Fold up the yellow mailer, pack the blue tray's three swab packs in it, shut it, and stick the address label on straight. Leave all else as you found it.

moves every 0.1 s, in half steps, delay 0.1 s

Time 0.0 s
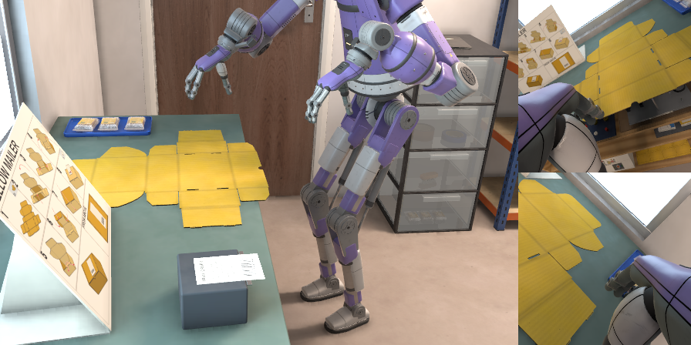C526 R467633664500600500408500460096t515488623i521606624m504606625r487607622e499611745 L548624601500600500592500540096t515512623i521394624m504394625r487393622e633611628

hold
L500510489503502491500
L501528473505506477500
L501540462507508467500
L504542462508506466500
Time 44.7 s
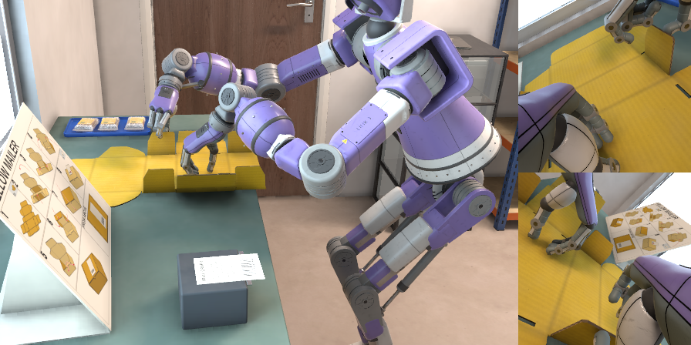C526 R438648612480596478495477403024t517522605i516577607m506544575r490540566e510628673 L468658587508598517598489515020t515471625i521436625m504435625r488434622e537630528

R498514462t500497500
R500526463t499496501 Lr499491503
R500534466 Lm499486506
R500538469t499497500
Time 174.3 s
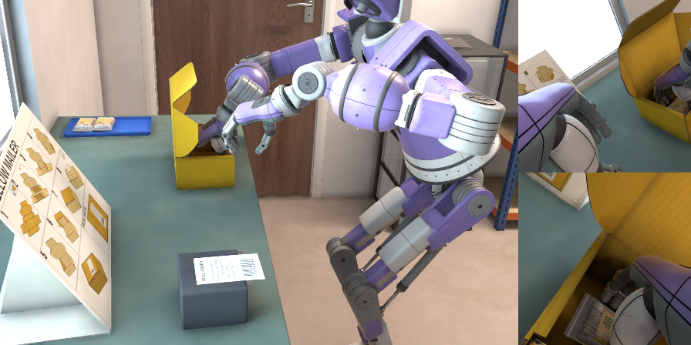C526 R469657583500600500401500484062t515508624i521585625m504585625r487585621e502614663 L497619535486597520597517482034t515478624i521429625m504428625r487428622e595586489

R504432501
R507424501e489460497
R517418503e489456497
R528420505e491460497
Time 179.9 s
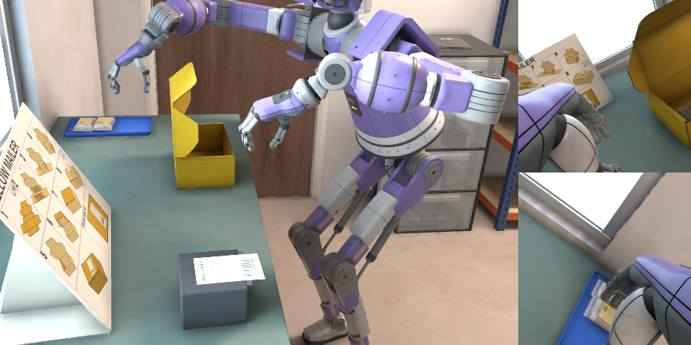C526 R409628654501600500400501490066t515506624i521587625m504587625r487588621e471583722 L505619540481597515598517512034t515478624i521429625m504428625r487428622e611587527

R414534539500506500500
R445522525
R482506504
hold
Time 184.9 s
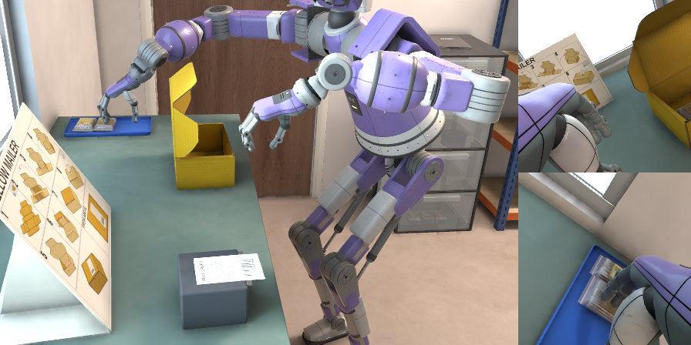C526 R399654661499600500400500493066t515506624i521587625m504587625r487588621e471593722 L505619540481597515598517512034t515478624i521429625m504428625r487428622e611586527

R494470500504476504500t500492500i500508500m501508500r500508500
R493482501506468506500t500487500i500513500m500514500r500511500
R492492503506464506500t500489500i500509500r500510500
R490496502506464506500i500506500r500506500
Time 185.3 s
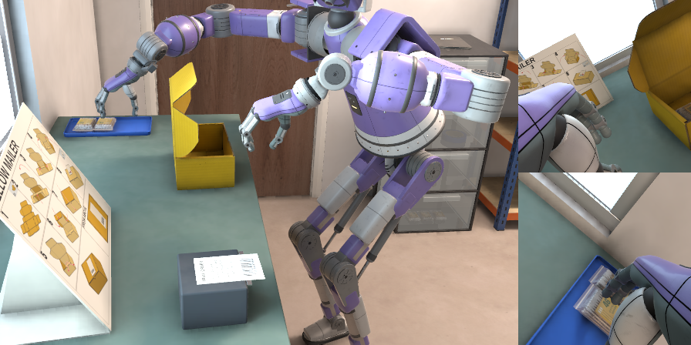C526 R398649661497600503403497477082t515498624i521596626m504595626r487596621e472591724 L505619540481597515598517512034t515478624i521429625m504428625r487428622e611586527

R492496503506462508500
R493496501506462508500
R493496501504464507500
R490496502506464506500
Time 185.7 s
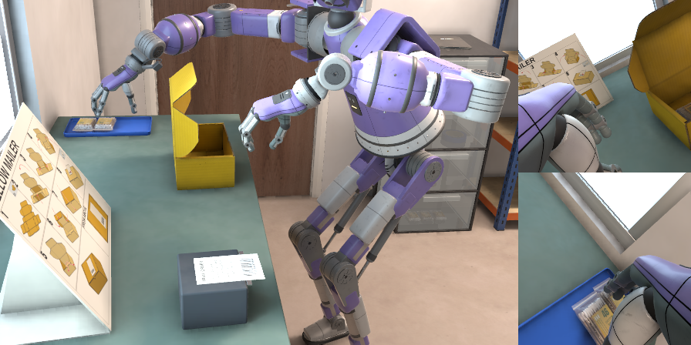C526 R396648662490599505413494451094t515492624i521602626m504601626r487601621e473592726 L505619540481597515598517512034t515478624i521429625m504428625r487428622e611586527

R492496503506464506500
R492496503506462508500
R492498503506464508500
R492496503507464507500
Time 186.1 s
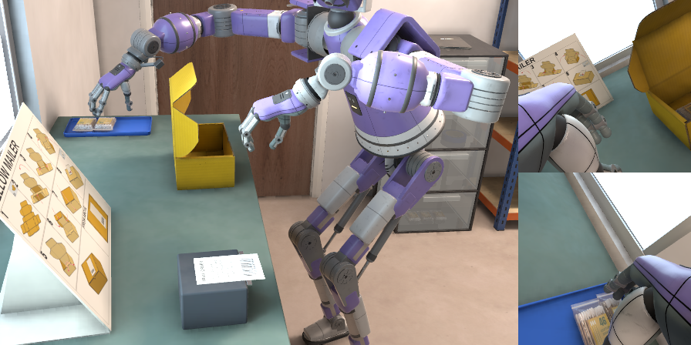C526 R394647662484599506430493429094t515492624i521602626m504601626r487601621e473592726 L505619540481597515598517512034t515478624i521429625m504428625r487428622e611586527

R493496501506464506500
R493498501506462506500
R492498503506462508500e490502487
R490496502506462508500
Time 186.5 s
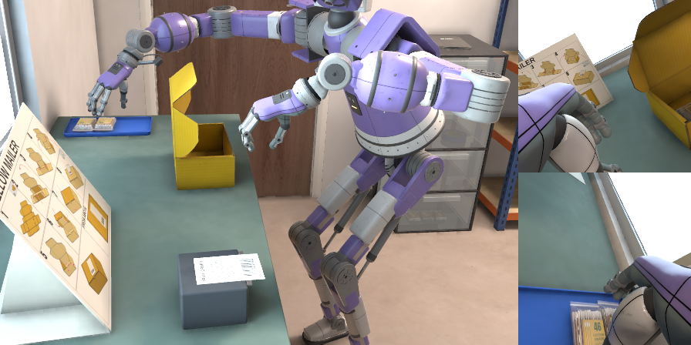C526 R392646663478597505452493413094t515492624i521602626m504601626r487602621e473593725 L505619540481597515598517512034t515478624i521429625m504428625r487428622e611586527

R492494503507464507500
R492498503507464507500
R492498503507462507500
R492498503507462507500
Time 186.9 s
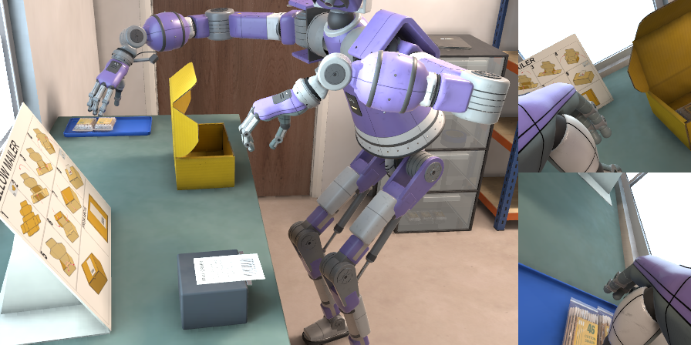C526 R390645663471596502477496403094t515492624i521602626m504601626r487602621e471594721 L505619540481597515598517512034t515478624i521429625m504428625r487428622e611587527

R492496503506464508500
R492496503504466507500
R494498503504478504500
hold
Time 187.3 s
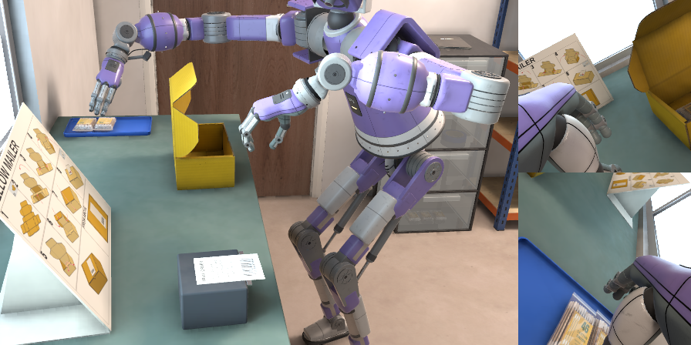C526 R388644664466594497504499400094t515492624i521602626m504601626r487602621e468596715 L505619540481597515598517512034t515478624i521429625m504428625r487428622e611587527

hold
hold
R500528500
R497554500
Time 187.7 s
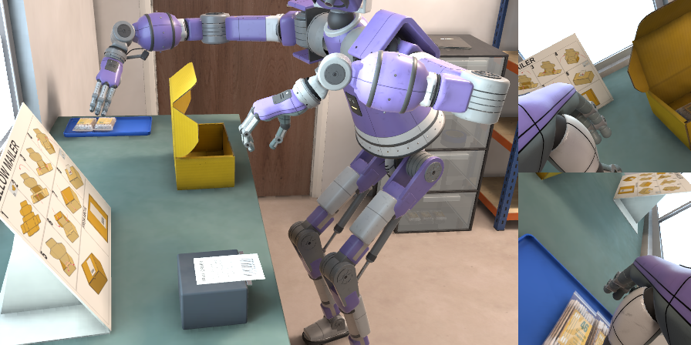C526 R388644664466594498508500400094t515492624i521602626m504601626r487602621e468596714 L505619540481597515598517512034t515478624i521429625m504428625r487428622e611587527

R497558500
R499544501500502500500t500502500m500498500r500498500
R501526499t500503501i500501500m500500499
R500510497t500507502i499498501m500499500r500497500
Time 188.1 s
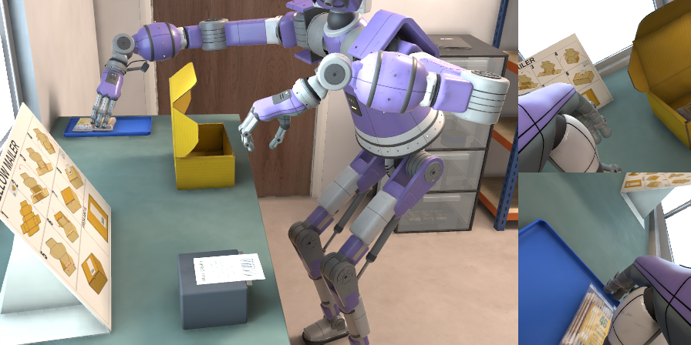C526 R388655664466594498507500400093t515493624i521602626m504601626r487601621e468601712 L505619540481597515598517512034t515478624i521429625m504428625r487428622e611587527

R500502497t500502500i500497500m500497500
R500502497t500502499m500495500r500496500
R500506497i500497499r500497500
R500510497t501502500i500498500m500499500e500498497
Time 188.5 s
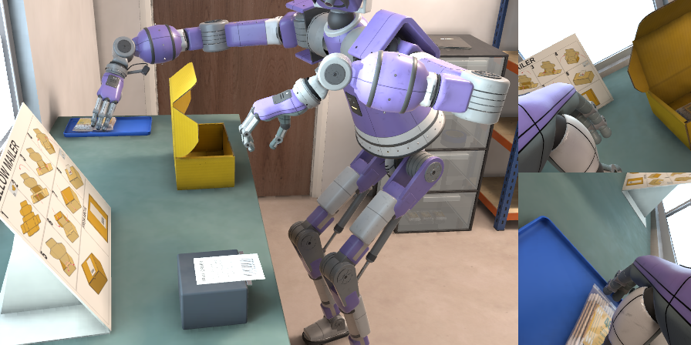C526 R388656663466594498507500400088t514495625i521599626m504597625r487598621e468601712 L505619540481597515598517512034t515478624i521429625m504428625r487428622e611587527

Rt501507501i500498500m500498500
Rt502513502i500495501m500497500
Rt502516502i500494501m500496500
Rt502514502i500496501r500495500
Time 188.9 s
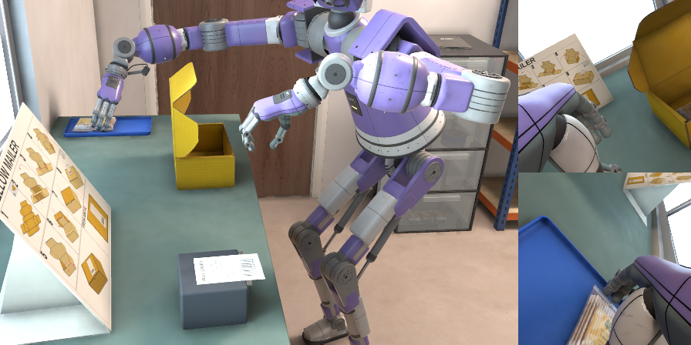C526 R388656663465594499506501400086t513494624i521595626m504594625r487596621e467600712 L505619540481597515598517512034t515478624i521429625m504428625r487428622e611586527

Ri500492501m500496500
Rt500510501i500490501r500495500
Rm501496500
R500496503
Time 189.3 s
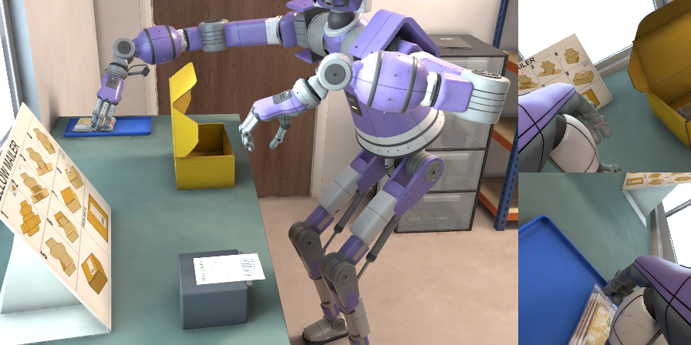C526 R388657663466594498507500400079t514500625i521596626m504592625r487591621e467601712 L505619540481597515598517512034t515478624i521429625m504428625r487428622e611586527

R500482503
R499460501
R500440500t500510500i499492500r500499500
R501428499
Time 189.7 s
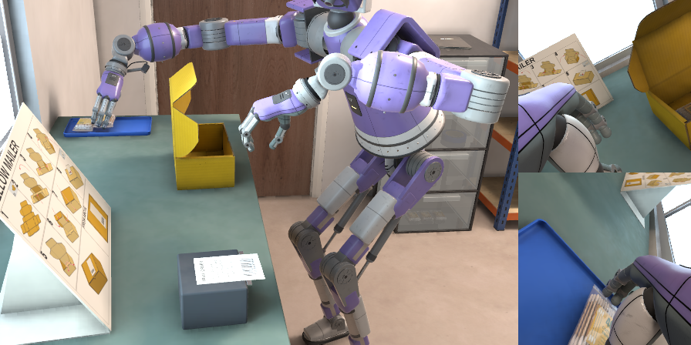C526 R388653663466594498507500400076t514501625i522594626m504590625r487590621e467599712 L505619540481597515598517512034t515478624i521429625m504428625r487428622e611586527

R500422500
R500436500t501510500i500490500m500497500r500498500
R500472500
Rt501511500m500496500r500497500
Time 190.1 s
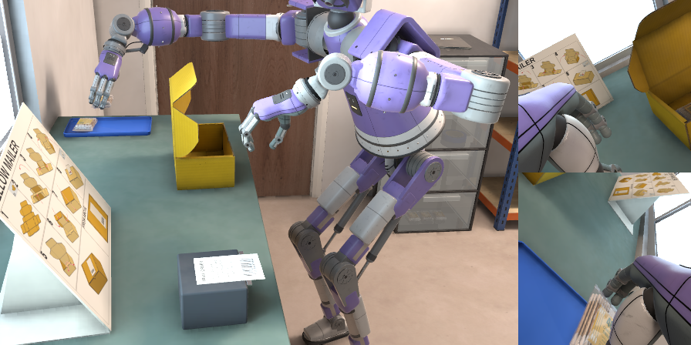C526 R388638663466594498507500400074t513502624i521593625m504589625r487588621e467593714 L505619540481597515598517512034t515478624i521429625m504428625r487428622e611586527

hold
R500500500
R523496500500498500500e512492528
R565492499500496500500e529490570
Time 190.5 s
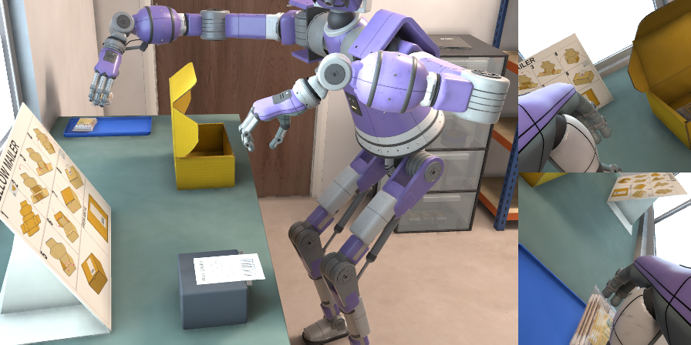C526 R388637663466594498507500400072t514502624i522592625m505588625r487586621e467593714 L505619540481597515598517512034t515478624i521429625m504428625r487428622e611586527

R598488500500496500500e548492594
R606486500499496499500e552494587
R606484497499494499500e549490573
R605488496e547490563
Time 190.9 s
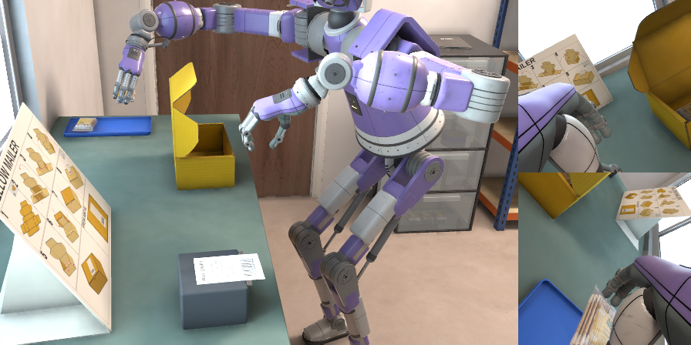C526 R408635663466594497510500400072t514503624i522592625m505588625r487586621e476591730 L505619540481597515598517512034t515478624i521429625m504428625r487428622e611586527

R605486496499494499500
R607488499499494499500
R607486496500494500500
R606488489501494499500
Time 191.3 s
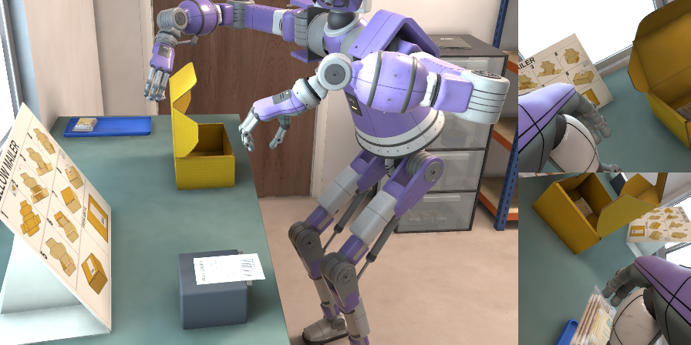C526 R430632662466594495513500401072t514503624i522592625m505588625r487586621e486589743 L505619540481597515598517512034t515478624i521429625m504428625r487428622e611586527

R602488473
R594490461499496499500
R588494444
R577498433
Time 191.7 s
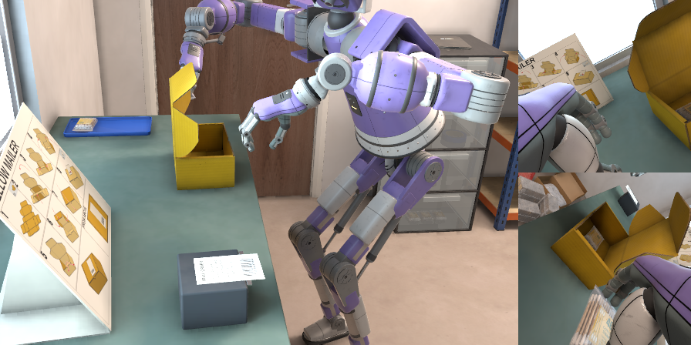C526 R451630655466594494516500401072t514503624i522592625m505588625r487586621e492588748 L505619540481597515598517512034t515478624i521429625m504428625r487428622e611586527

R568498419e450494454
R558500414
R551500410
R548502405
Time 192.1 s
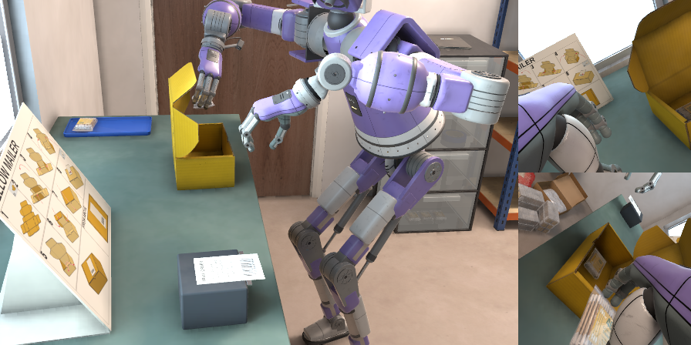C526 R465630638466594494517500401072t514503624i522592625m505588625r487585621e483588740 L505619540481597515598517512034t515478624i521429625m504428625r487428622e611587527

R539504401
R530506401
R523506397e452500383
R516506398e463498386
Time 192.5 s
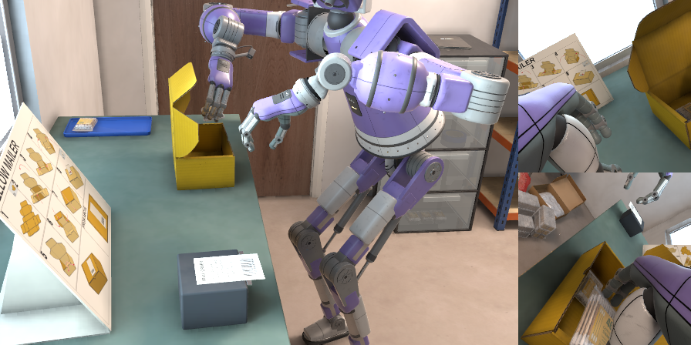C526 R473631617466594495517500401072t514503624i522592625m505588625r487585621e469589718 L505619540481597515598517512034t515478624i521429625m504428625r487428622e611587527

R513508395e473502384
R513510395i499491501m499498500e482506390
R509506419
R504504462
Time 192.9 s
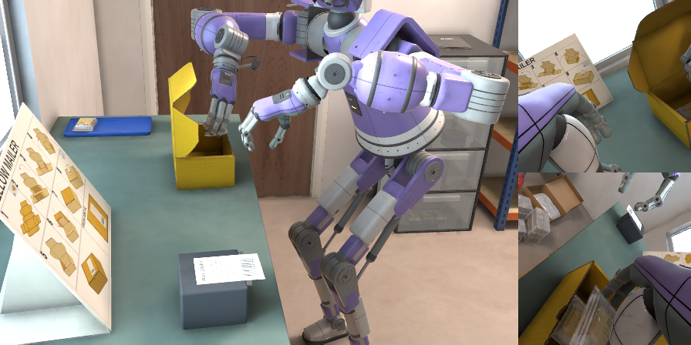C526 R476632595466594495517500401072t514503624i521592625m504588625r487585621e463589694 L505619540481597515598517512034t515478624i521429625m504428625r487428622e611586527

hold
hold
hold
R490522493500498500500
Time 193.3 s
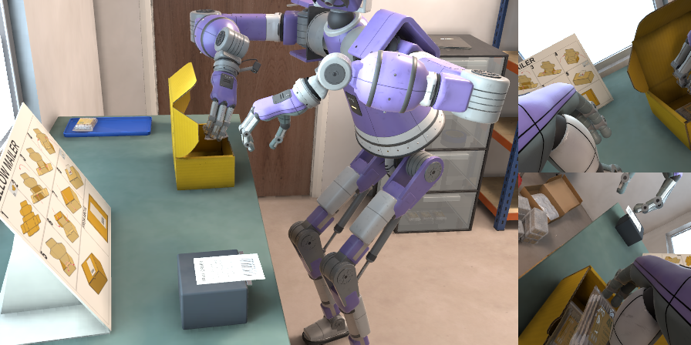C526 R476632592466594494517500401072t514503624i521592625m504588625r487585621e462589689 L505619541481597515598517512034t515478624i521429625m504428625r487428622e611586527

R480546486
R476556485
R479554485500498500500
R484548490
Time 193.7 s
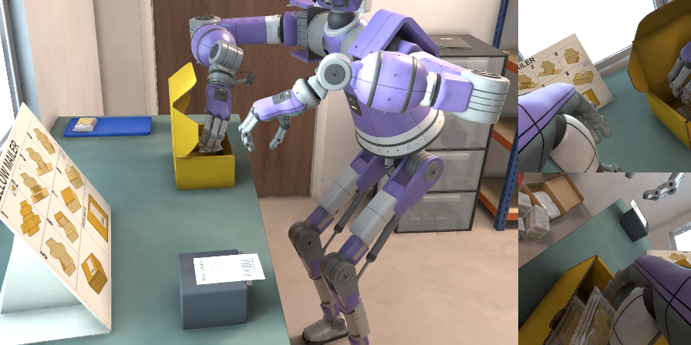C526 R472641589466594494518500402071t514503624i521591625m504587625r487585621e462594688 L505619540481597515598517513034t515478624i521429625m504428625r487428622e611586527

R489544494
R491540497
R496536499t500507500i500493500m500499500
R497522500t500502500i500498500
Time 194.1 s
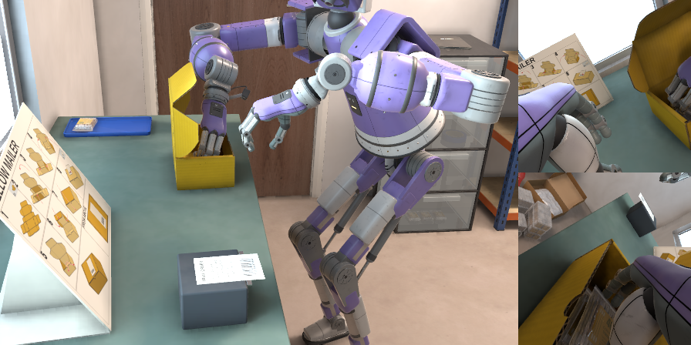C526 R470651588466594494518500402072t514503624i521592625m504587625r487585621e463600687 L505619540481597515598517512034t515478624i521429625m504428625r487428622e611586527

Rt500499500i500501500m500501500
Rt500499500i500502500m500502500r500502500
Rt500499500i500502500m500503500r500503500
Rt500498500i500502500m500503500r500504500
Rt501495500i500505500m500508500r500507500
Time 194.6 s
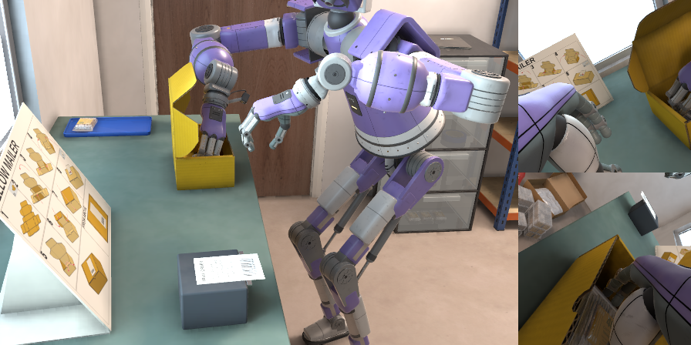C526 R470652588466594494518500402077t513500624i521595625m503589625r487588621e463601687 L505619540481597515598517512034t515478624i521429625m504428625r487428622e611586527

Ri500506500m501510500r500510500
Ri500503500
Rt501500500i500498500m500502500
Rm500499500r500501500
